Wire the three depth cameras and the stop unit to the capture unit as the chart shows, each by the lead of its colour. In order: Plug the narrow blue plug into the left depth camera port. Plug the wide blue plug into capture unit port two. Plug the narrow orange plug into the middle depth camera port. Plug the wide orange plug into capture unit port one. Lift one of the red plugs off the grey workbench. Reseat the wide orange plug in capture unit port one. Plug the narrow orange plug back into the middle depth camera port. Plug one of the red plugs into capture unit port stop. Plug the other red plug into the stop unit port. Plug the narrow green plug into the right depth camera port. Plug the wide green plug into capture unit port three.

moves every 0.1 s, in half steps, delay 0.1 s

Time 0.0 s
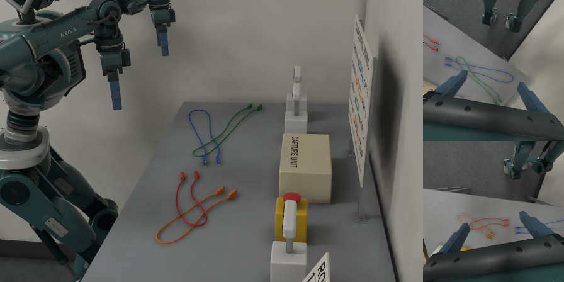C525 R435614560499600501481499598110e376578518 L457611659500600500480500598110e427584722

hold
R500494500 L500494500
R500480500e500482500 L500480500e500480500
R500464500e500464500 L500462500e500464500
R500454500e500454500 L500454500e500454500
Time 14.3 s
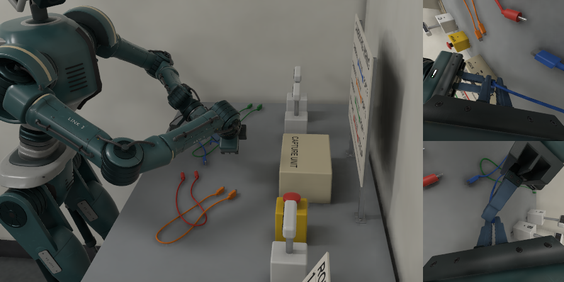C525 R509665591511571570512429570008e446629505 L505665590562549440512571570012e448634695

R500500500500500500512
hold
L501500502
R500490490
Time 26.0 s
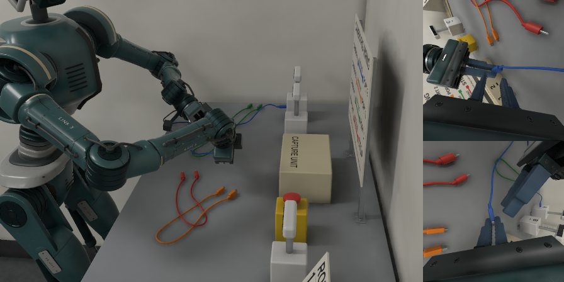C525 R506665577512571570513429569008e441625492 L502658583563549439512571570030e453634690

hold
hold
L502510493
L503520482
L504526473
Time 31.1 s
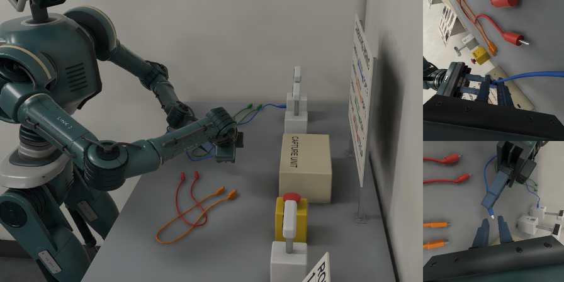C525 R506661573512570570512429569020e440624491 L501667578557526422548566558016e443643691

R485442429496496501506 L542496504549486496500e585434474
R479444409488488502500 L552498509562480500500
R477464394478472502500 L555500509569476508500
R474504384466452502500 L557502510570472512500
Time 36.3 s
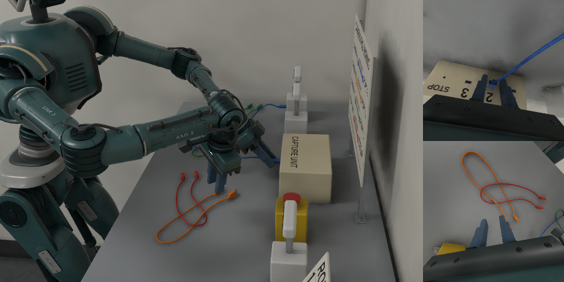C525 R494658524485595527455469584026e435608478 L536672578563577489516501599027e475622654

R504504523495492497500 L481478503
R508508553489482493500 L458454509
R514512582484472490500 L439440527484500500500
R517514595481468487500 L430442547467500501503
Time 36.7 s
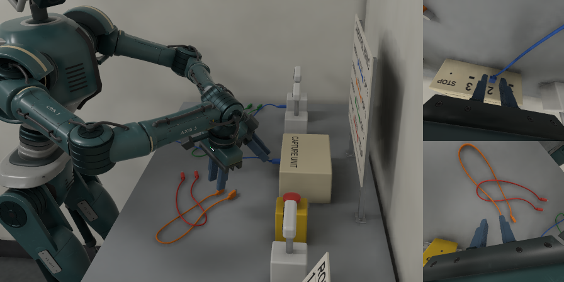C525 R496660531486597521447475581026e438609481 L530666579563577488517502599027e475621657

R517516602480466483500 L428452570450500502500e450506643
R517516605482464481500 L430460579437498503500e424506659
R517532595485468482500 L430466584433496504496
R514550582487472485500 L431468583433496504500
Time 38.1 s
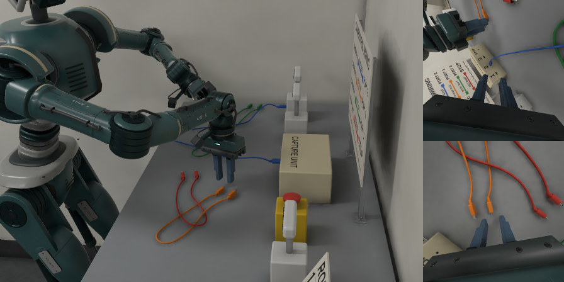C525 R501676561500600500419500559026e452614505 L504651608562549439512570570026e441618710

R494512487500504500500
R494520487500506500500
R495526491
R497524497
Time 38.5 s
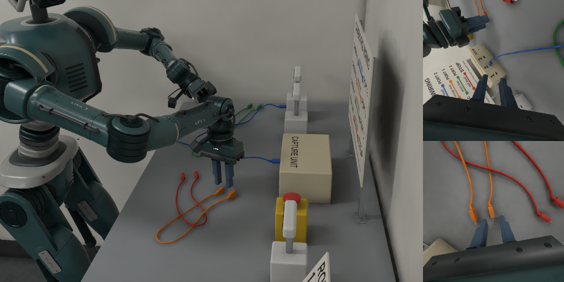C525 R500679559500600500421500561026e451615503 L504650608562549439512570570026e441618710

R502514499500500500474
R500506500
hold
hold
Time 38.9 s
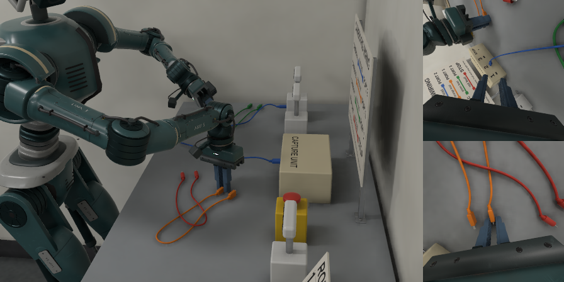C525 R500682558500600500421500562012e450617503 L504650608562549439512570570026e441618710

hold
hold
R501488502501502502500 L500502497
R502456506503506503500 L499506493
R506434516508516509500 L500508487500498500500
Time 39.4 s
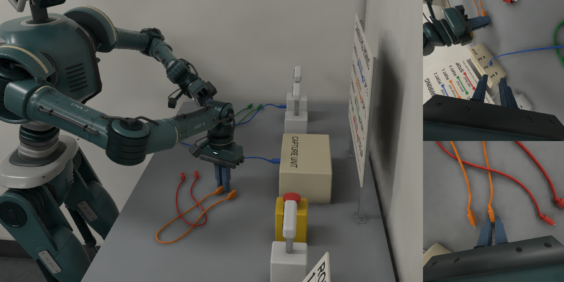C525 R499681558500600500421500562008e450616503 L504651608562549439512570570026e441618710

R511440538519536520500 L499512483
R515462555530554527500e514498533 L496512480
R517478564537562526500 L496514480
R518484566542564522500 L499514480
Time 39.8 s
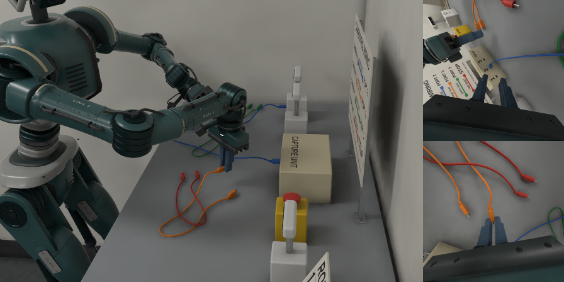C525 R502669567488598518444478580008e453614507 L504653604563549440512570570026e443622708

R517490567544562518500 L498514478
R518488566544562513500 L498514478499500498500
R518488566548562507500 L496514480
R516486560547558503500 L497512481
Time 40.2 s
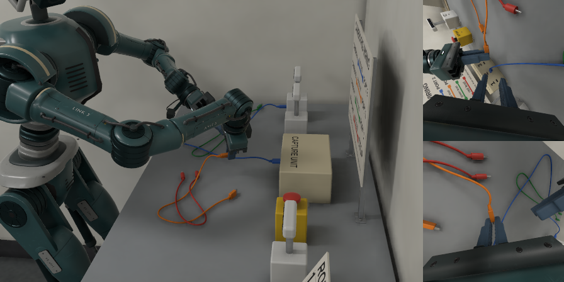C525 R506666581493585552488447584008e451620509 L503656599563549440512571570026e444626704

R511488548536546499500e470538476 L498510486
R508492532524532498500e480524483 L500506490
R504496517
R501500504504504499500
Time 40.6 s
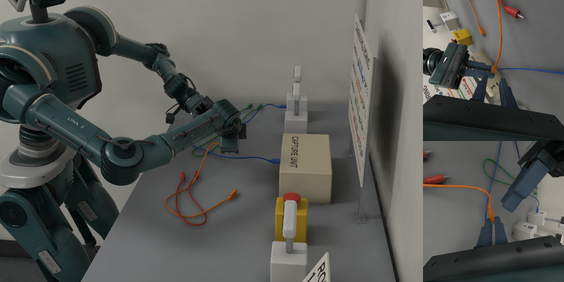C525 R509664590511571569512430570008e446628504 L503658597563549440512571570026e445629701

hold
hold
hold
hold
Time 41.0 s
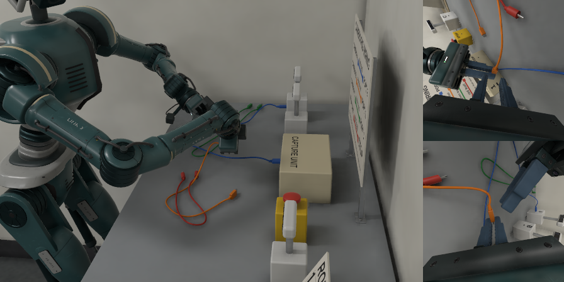C525 R509664590512570570512429569008e445629504 L503658597563549440512571570026e445629701

hold
hold
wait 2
L504512489500500503500e509504490
L506522476e513514479
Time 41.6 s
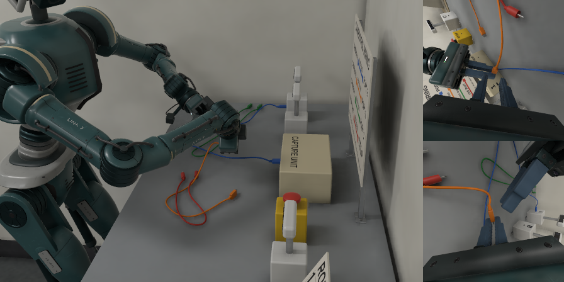C525 R509664590512571570512429570008e445629504 L503658597563549440512571570026e445629701

L507526471e514520473
L505526475
L503518482
L500512487
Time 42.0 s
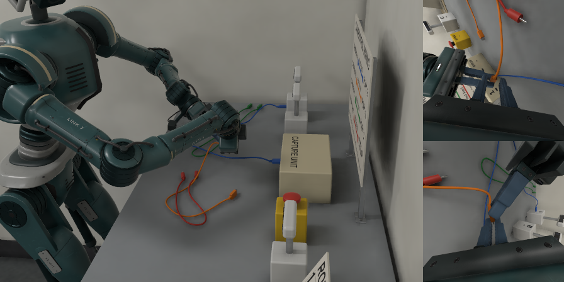C525 R509664590512571570512429570008e445629504 L504663592563549440511571570026e448633697

L501506494
hold
hold
L500500500500500500474
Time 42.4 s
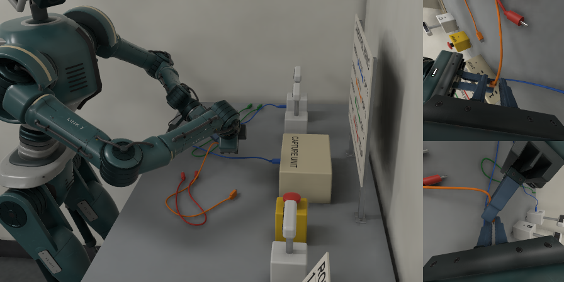C525 R509664590511571570512429570008e445629504 L505664590563549440511571570026e448635695

hold
hold
hold
hold
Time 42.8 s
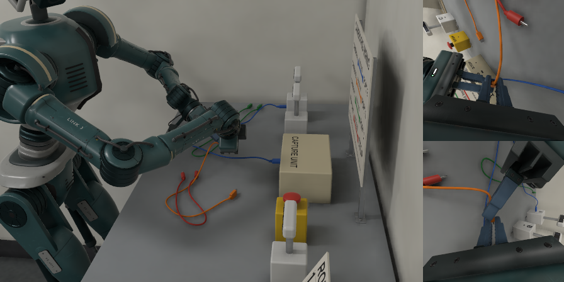C525 R509664590512571570512429570008e445629504 L505665590563549440511571570012e448635695

hold
R500500500500500500514
R500500500500500500512
hold
hold
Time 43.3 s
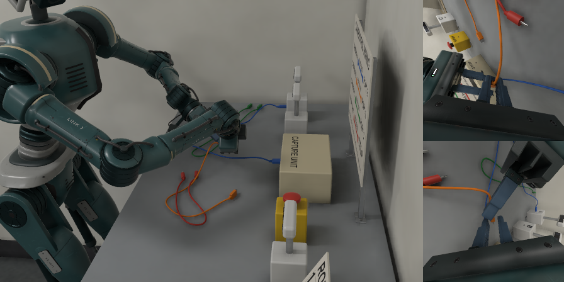C525 R509664590512571570512429570020e445629504 L505665590563549440511571570012e448635695

R500490490
R503474472
R501456455 L508500516507500499500
R494448445 L524500545520500496500
R488444432496496501506 L541500575535500495500
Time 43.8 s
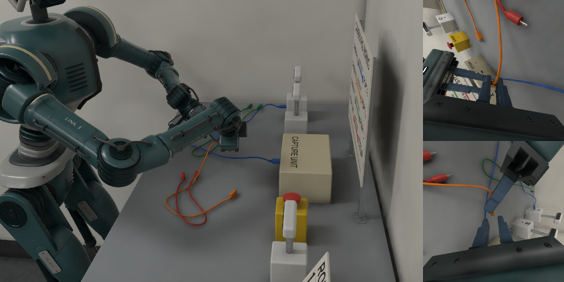C525 R509659585512571570511429570020e444627500 L505665591563550441511570571012e448634695

R487442415488486502500 L551502596543500493500
R487462407476470502500 L557502606550500492500
R494494409464454501500 L558504608550500492500e505444525
R499520415457442499500 L558502608550502492500
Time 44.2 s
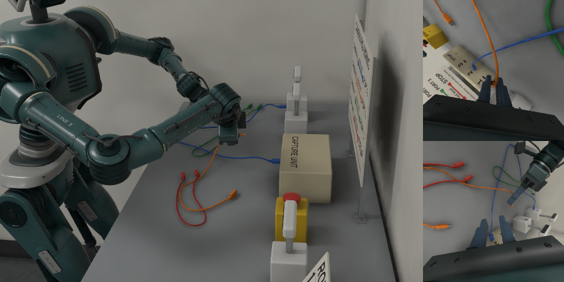C525 R506648568505576565504435576026e443620492 L515665609566562457514545588012e450623702

R502530418455438496500 L559502609550500492500
R502532421454438489500 L564514593546500493500
R503534422458438483500 L574532564536500493500
R502530431462446482500 L572544531525500495500
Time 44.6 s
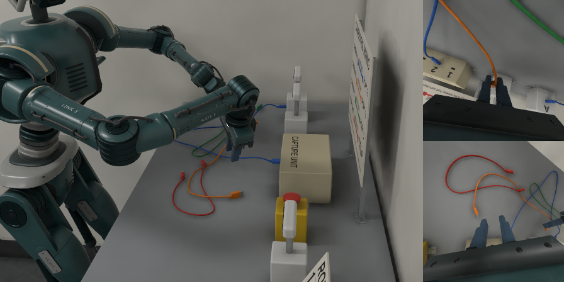C525 R506653551487592536466461586026e448611496 L528666631569570480517511598012e450615705

R502524443472458485500e497480487 L558544504
R500514466483472488500e495488488 L535530492
R500506484 L512514493
hold
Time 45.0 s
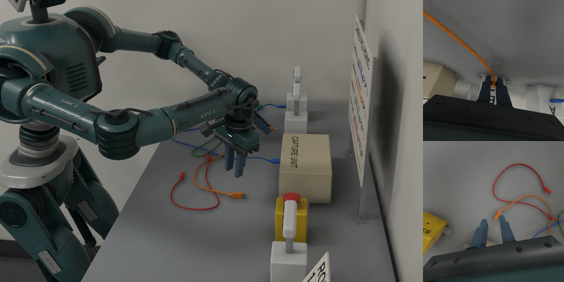C525 R506658540489598514438482577026e448608494 L539673635570570488517500599012e455618698

hold
hold
L503498500
L505496503
L509494505
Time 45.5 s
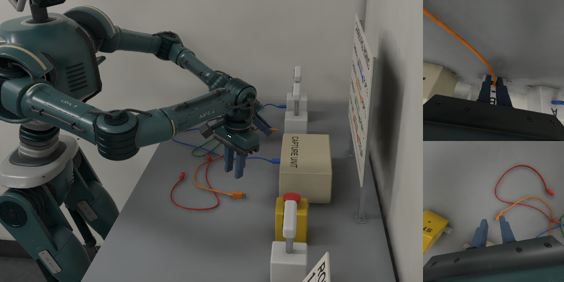C525 R506659539490599512436484575026e448608494 L540674634570570488517500599012e456619698

L508492506
L508492506
L508492506502500499500
L509494505
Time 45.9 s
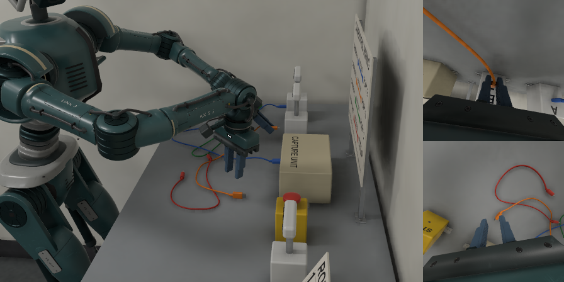C525 R506659539490599512436484575026e448608494 L542673635570570488517500599012e456618698

L510498502
L512500498
L513500497
L513498497
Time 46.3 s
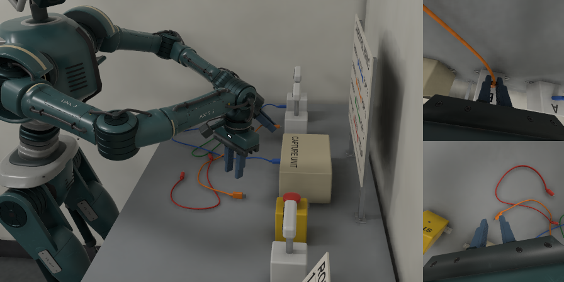C525 R506659539490599512436484575026e448608494 L544672636571570488517500599012e457618697

L512498498
L510500497e508496494
L512498498e508496494
L514498498e508496494
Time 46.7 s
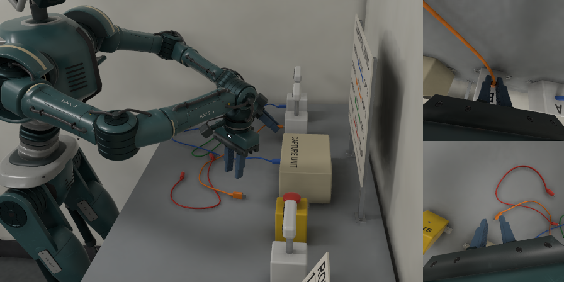C525 R506659539490599512436484575026e448608494 L546672635571570488517500599012e458618696

L519498497
L519500497
L520500496
L523500496
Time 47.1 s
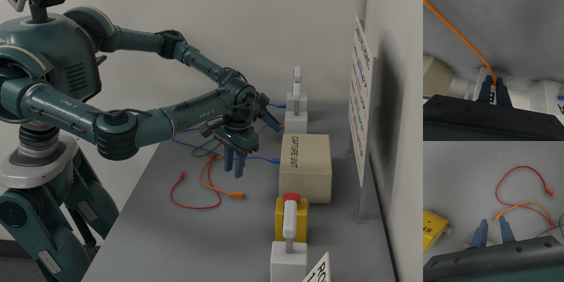C525 R506658539490599512436485575026e448608494 L547672635570570488517500599012e459617695

L527500495
L503502500499500498500
hold
hold
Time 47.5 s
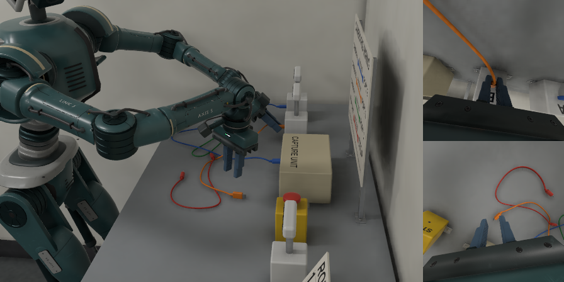C525 R505658539490599512436485575026e448608494 L547672635570571489517500599012e459617695

hold
hold
hold
L502500499500502497500
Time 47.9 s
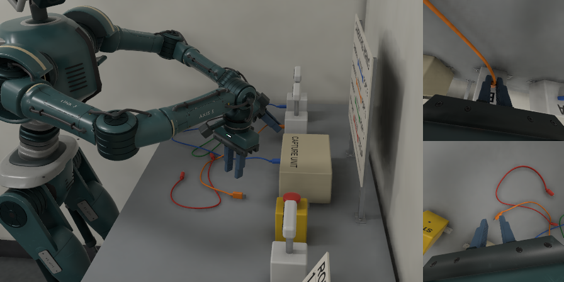C525 R506658539490599512436484575026e448608494 L547672635570570488516500599012e459617695

L497500500
hold
L496498498500500500500
hold
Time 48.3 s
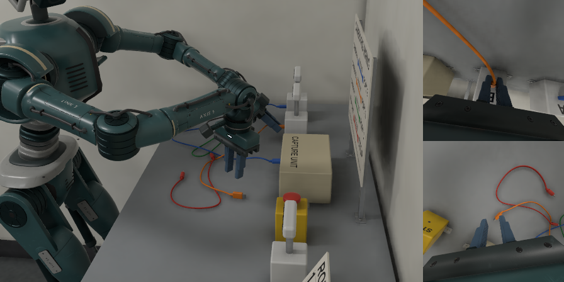C525 R506659539490599512436484575026e448608494 L548672635571569488517500599012e458617696

hold
L497500500500500500514
L497500500500500500511
hold
L498500501
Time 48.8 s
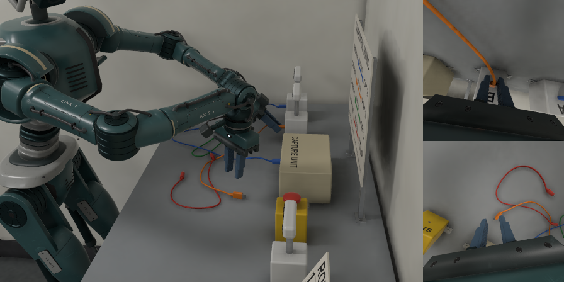C525 R506659539490599512436484575026e448608494 L547672635571569488517500599021e458618696

R501502502500502500500 L496496501
R504508505499514498500 L477478504
R508518509497530497500 L454458504497500500500
R510526512496542495500 L433446485486500502500
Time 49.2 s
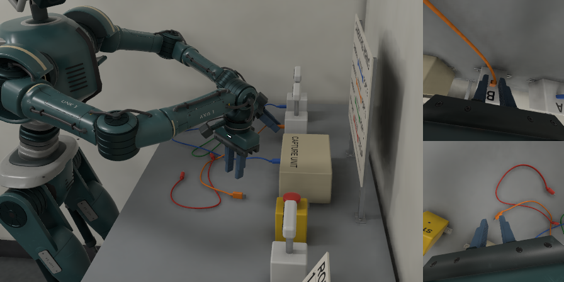C525 R506659539491599512439485578026e448609494 L545670635571570488517500599023e457617697

R513528513493548495500 L421448461473500505507
R514530514493552495500 L416458437461500509500
R514532514492552496500 L419466421454500510500e478498521
R514532514492552496500 L420472413448500509500e483506511
